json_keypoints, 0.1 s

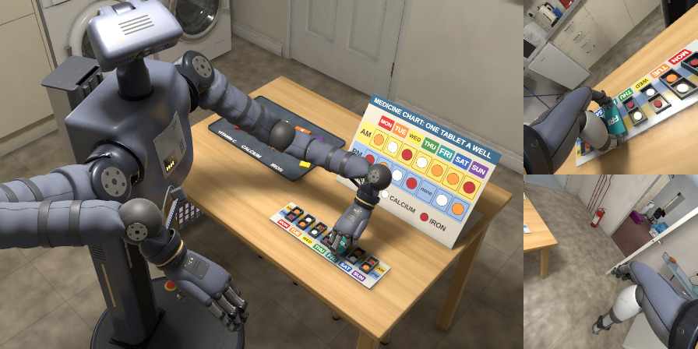R 381 -380 390, 0 0 -100, 100 0 0, 96, tips 15 -12 123, 21 106 124, 4 106 125, -13 107 122, -28 104 102. L 533 155 28, 1 0 -100, 43 90 0, 54, tips 15 -11 124, 24 -80 125, 7 -80 125, -10 -43 56, -22 -41 51. Base. Camera 661 -912 1236, -24 70 -67, 95 33 0
{"right": {"points": [381.4, -380.1, 510.3, 323.5, -379.9, 390.3, 439.5, -380.0, 390.4], "thumb": [14.9, -12.0, 123.1], "index": [21.1, 105.6, 124.2], "middle": [3.9, 106.3, 125.3], "ring": [-12.6, 106.7, 121.6], "little": [-28.2, 104.4, 102.2]}, "left": {"points": [531.4, 155.6, 148.0, 548.3, 188.8, 28.1, 516.7, 122.2, 27.9], "thumb": [15.4, -10.9, 124.3], "index": [23.7, -79.7, 125.2], "middle": [6.6, -79.7, 125.0], "ring": [-10.5, -42.6, 55.8], "little": [-22.1, -41.5, 51.0]}, "base": [0.0, 0.0, 0.000]}

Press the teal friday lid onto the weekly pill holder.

{"right": {"points": [382.6, -379.4, 510.0, 324.6, -379.3, 390.0, 440.6, -379.4, 390.0]}, "left": {"points": [531.4, 156.1, 138.2, 544.8, 183.2, 18.3, 519.4, 129.7, 18.0], "thumb": [17.2, -38.5, 119.4], "index": [22.5, -66.1, 123.2], "middle": [6.1, -65.9, 121.9], "ring": [-10.7, -42.8, 55.6], "little": [-21.5, -41.2, 51.2]}}
